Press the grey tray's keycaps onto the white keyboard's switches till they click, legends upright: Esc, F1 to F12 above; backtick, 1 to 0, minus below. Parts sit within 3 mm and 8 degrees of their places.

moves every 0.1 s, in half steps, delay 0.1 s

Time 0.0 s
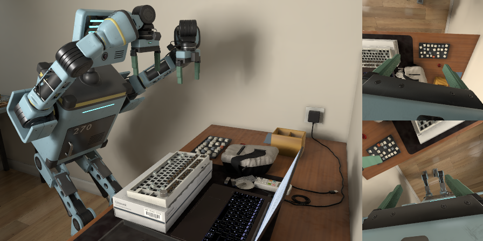C518 R465548544500600500438500422110e407528508 L507561564501600500563499578110e499541632

hold
R500494500 L500494500
R498478501e497480505 L498478501e496480501
R497462503e494462506 L496460501e492460503
R497452503499500498500e493454511 L496450501499500498500e492452501
R500452500e494456515 L500452500e491456499
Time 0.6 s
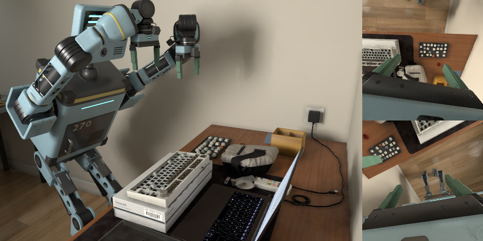C518 R464542544500600500438500422110e406524509 L506554564501600500563499578110e498537632

R500500500e499498498 L500500500e501498502
Re502520493 Le504520501
hold
hold
L498498501
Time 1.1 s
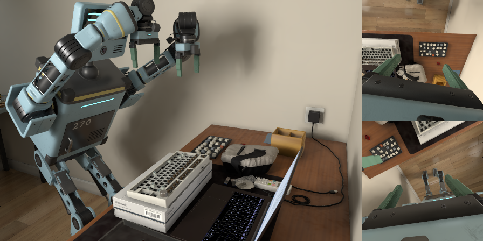C518 R465540544500600499438500422110e405522510 L506553564502600500562499578110e497534632

hold
R500502494
R492504490
R478506480
R468508467
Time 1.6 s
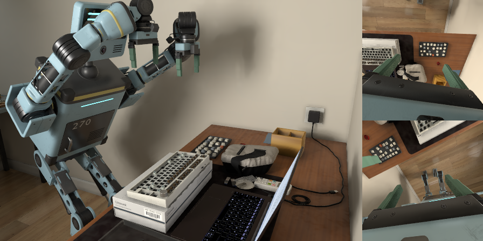C518 R463541543500600499438500421110e405522508 L506553564502600500562499578110e497534632

R457510453
R447512444
R439514436e447506418
R433518432e441510418
R432518428e438516422
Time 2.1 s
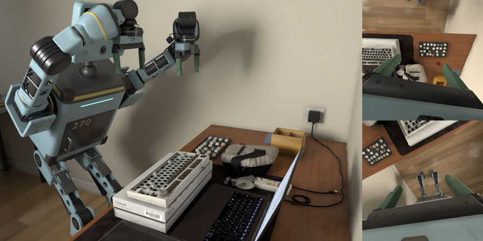C518 R449544529501600499438500422110e395523489 L506553564502600500563499578110e497534632

R431518426e437522426
R432516430e436524435
R437516437e439524444
R446512444e445522455
R454510452e453516467
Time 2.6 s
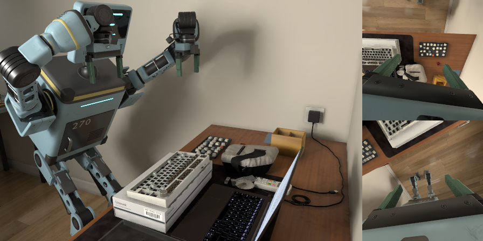C518 R431549510501600499438500422110e377529470 L506553564502600500563499578110e497534632

R467508465e463512477
R480506477e477506487
R490504489e487502494
hold
hold
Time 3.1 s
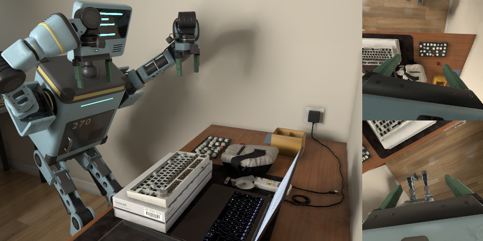C518 R425550503501600499438500422110e368532464 L506553564502600500563499578110e497534632

hold
R498494501 L498494501
R498480501e497480503 L498480501e496482501
R498462501e496462506 L498462501e494464502
R499450503e494452508 L498450501e492452501
R501448502e497452509 L498446501e491452497
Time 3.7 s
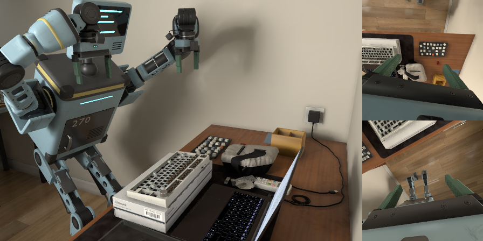C518 R424544503501600499438500422110e367525465 L506547564502600500562499578110e496527632

R500448500e497452509 L500446500e491452497
R500452500e496456508 L502454499e493454498
R502460499e497460505 L502462499e496462499
R503474497e496466501 L502476499e499468503
Re496482499 Le503484503
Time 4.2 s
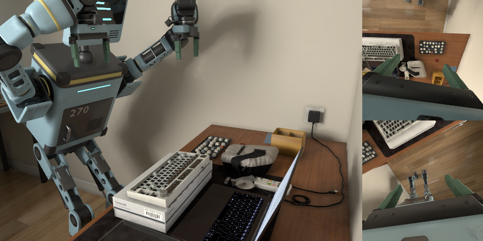C518 R424532503500600499438500421110e367515467 L506535564502600500562499578110e494517631

L502500499
L502502499
R500498500
hold
hold
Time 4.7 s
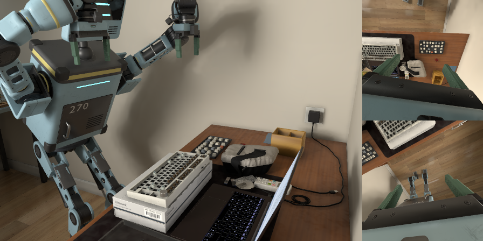C518 R425531503500600499438500422110e366513467 L506534564502600500563499578110e494515632

B502497500
B507492500
B512487501
B516482501
B520477501
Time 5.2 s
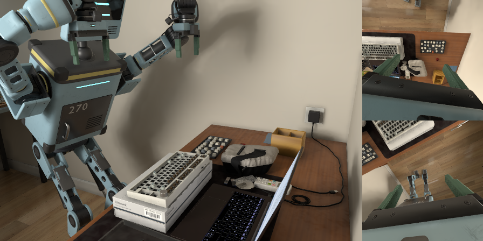C518 R425531498500600499438500421110e367512460 L506534559502600500562499578110e495515625

B523473501
B526470501
B529468502
B531466502
B531464502
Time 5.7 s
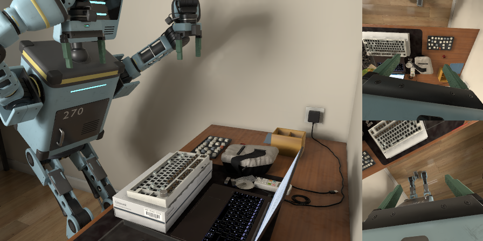C518 R426531479501600499438500421110e368512443 L507534541502600500562499578110e495515609

B531464501
B531464501
B530466502
B528468502
B526471501
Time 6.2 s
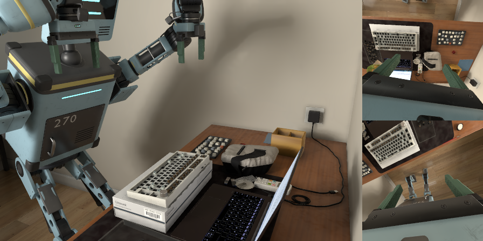C518 R428531451500600499439500421110e370513412 L509534513502600500561499579110e496515579

B523475501
B519479501
B514483501
B510488501
B506494500
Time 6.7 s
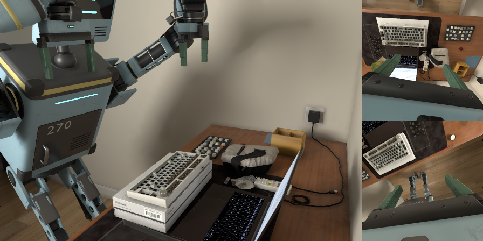C518 R430531435500600500439500421110e372513398 L510534498502600500561499579110e497515565

hold
hold
hold
hold
hold
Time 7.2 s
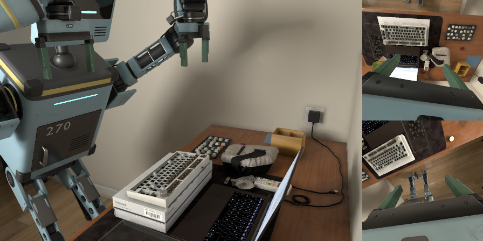C518 R430531434500600499439500421110e372512398 L510534497502600500561499579110e497515564

hold
L500500500
hold
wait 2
L505506503
L520520508499496504500
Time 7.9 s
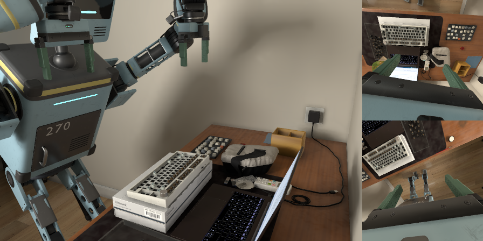C518 R430531434500600499439500421110e372512397 L510534497502600500561499579110e497515564

L540540518499492509500
L561564530497490511500
L576588544496486514500
L585610560497482516500e520560554
L588632580499480517500
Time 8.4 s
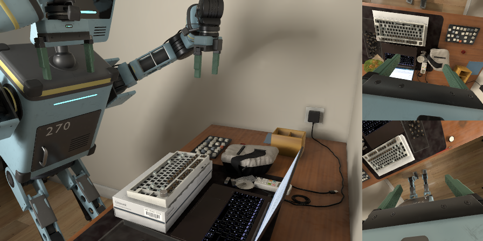C518 R430531434501600499439500421110e372513397 L523548503493600498555505584110e502525570

L584648600501478516500
L575660618503476516500
L560666636505474515500
L541664649508476512500e481564582
L522652653510478511500
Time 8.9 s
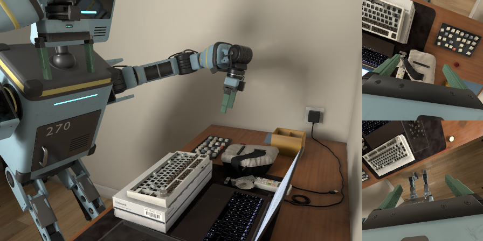C518 R430531434501600499439500421110e372513397 L544589532478597497534511593110e504546590

L504636651511480509500
L490616640513482506500
L482592622511486507500
L482568597508490506500
L484544566508494504500
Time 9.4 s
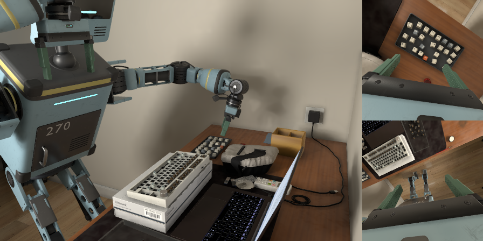C518 R430531434501600499439500421110e372512397 L545624571469595502516504599110e496558609

L491520535
L497504511
hold
hold
hold
L504496499500500500460
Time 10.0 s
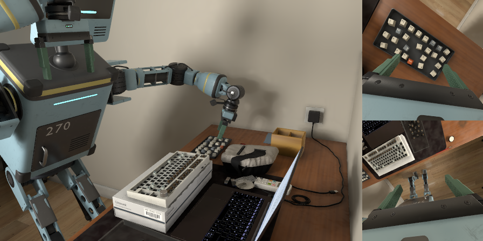C518 R430531434500600499439500421110e372512397 L543630580468595504514501599110e493559612

L508498499500500500460
L513518500501500497460
L515540499501500497460
L511538501501500497460
L504524501501500497460
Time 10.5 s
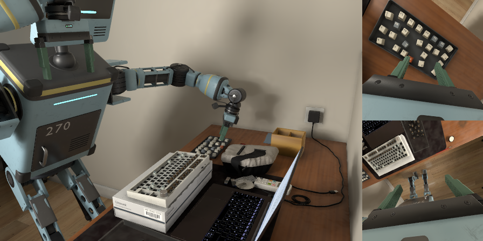C518 R430531434500600499439500421110e372512397 L546635580469595505514500599057e495560610

L500512500501500497470
L500508500
hold
L500502500
hold
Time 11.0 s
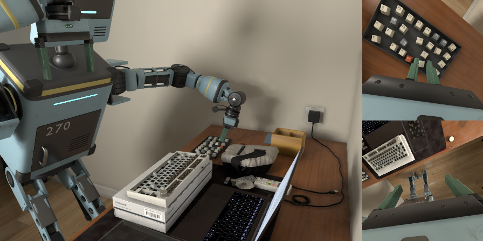C518 R430531434500600499439500421110e372512397 L546637580470595505514499599020e496561609

hold
L500500500
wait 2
L500510500
L500520500497500499500
L498522501
L501516502
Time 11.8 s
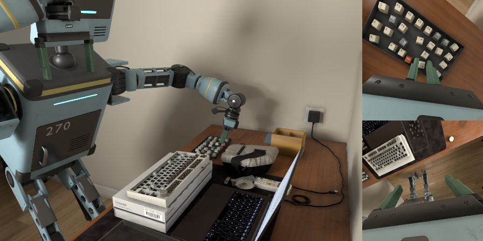C518 R430531434500600499439500421110e372512397 L546640580470595504514500599020e496562609

L500510500
hold
L500502500
L500502500500500500497
L500500500500500500496
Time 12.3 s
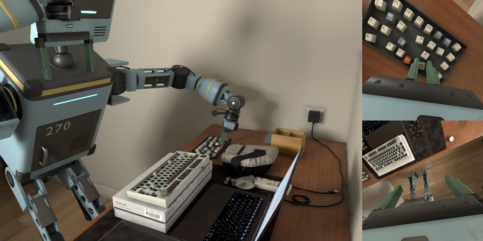C518 R430531434500600499439500421110e372512397 L546642581470595504514500599018e496563608

L500500500
L500500500500500500497
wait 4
L499488498
L498472494500502500500
L492454484500504500500
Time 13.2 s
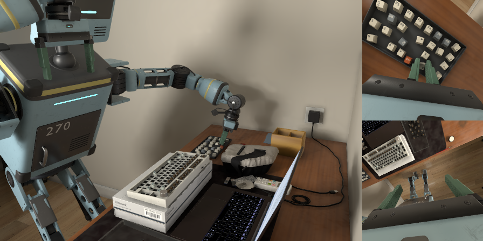C518 R430531434500600499439500421110e372512397 L546640580470595504514500599016e496562609

L485442467500504500500
L473430444500506500500
L466424423500510500500e502476499
L459428410500510500500
L458434405500510500500
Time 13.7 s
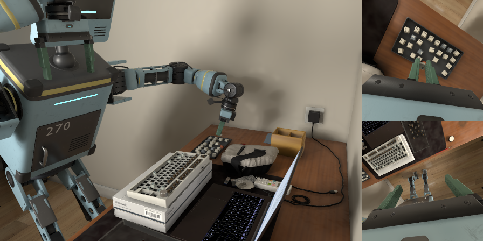C518 R430531434500600499439500421110e372513397 L538621563472596506521500598016e495557610

L454442401500510500500
L454446399498510501500
L455450397498510501500e527478455
L454452395500510500500e527474442
L452456394500510500500e527474436
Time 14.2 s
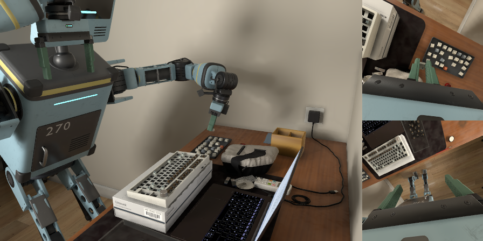C518 R430531434500600499439500421110e372512397 L525606536473596508530500595016e501552598

L452462394498510501500e525476430
L451464392498510501500e524474420
L451468392500508500500
L452472389500508500500
L453480391498510501500
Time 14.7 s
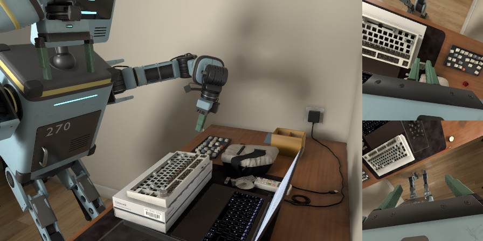C518 R430531434500600499439500421110e372513397 L513597509474596510538500593016e507546581

L459490408498510501500
L468500429499508498500
L477510451499506498500e499496454
L485516467498506501500e499498466
L494514483
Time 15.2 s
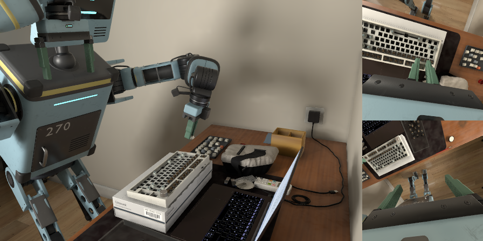C518 R430531434500600499439500421110e372513397 L503597489476596512545500589016e508544560

L498512494
L500508500
L500504500
hold
hold
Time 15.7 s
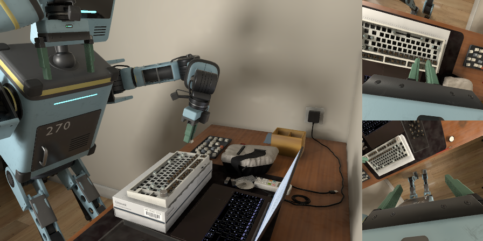C518 R430531434500600499439500421110e372512397 L503599487475596512546501589016e508545558

hold
L498504501
L496514501
L496546501501500497500
L498572501501500496500
L500562500
L500536500499502498500
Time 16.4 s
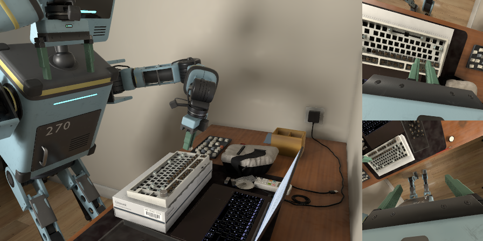C518 R430531434500600499439500421110e372512397 L502610487477597512546500589016e509550558

L500518500
L500510500499500498500
L500506500
hold
hold
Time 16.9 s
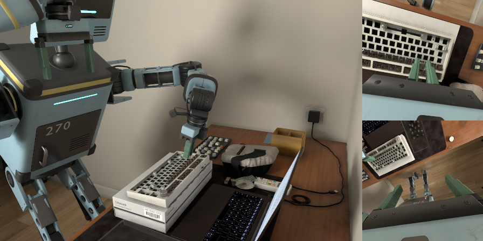C518 R430531434501600499439500421110e372512397 L502614487478597512547500588016e509552558

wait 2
L500508500
L500518500
L500518500
L500514500
L500510500
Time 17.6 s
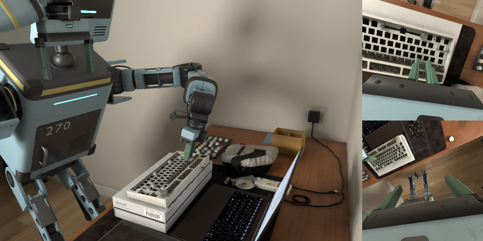C518 R430531434500600499439500421110e372512397 L502617488478597512547500588016e509553558

L500506500500500500503
hold
L500502500
hold
hold
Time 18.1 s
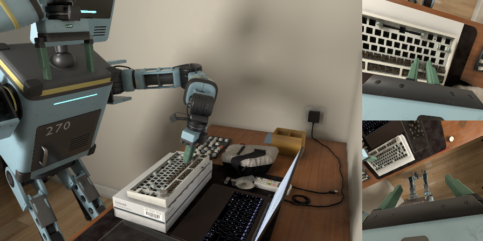C518 R430531434500600499439500421110e372512397 L502618488478597512547500588019e509554558

hold
L500498500
L500490500
L502482499e499486498
L502486499e499488498
Le499492498
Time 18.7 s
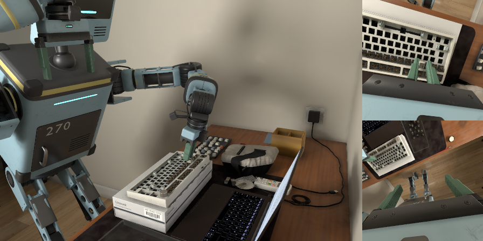C518 R430531434500600499439500421110e372513397 L502616488478597512547499588019e509552557

hold
hold
L500500500498500501481
hold
hold
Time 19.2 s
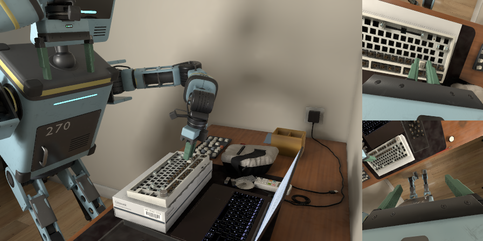C518 R430531434500600499439500421110e372512397 L502615487478597511547500588010e509551558

hold
L500502500
L500506500
L500512500
L500518500
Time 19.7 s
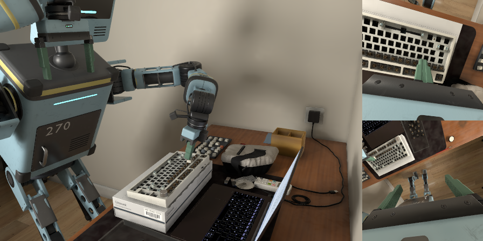C518 R430531434500600499439500421110e372512397 L502616487478597511547501588000e509552558

L500522500
L498524501
L499530503
L499530503503500501500
hold
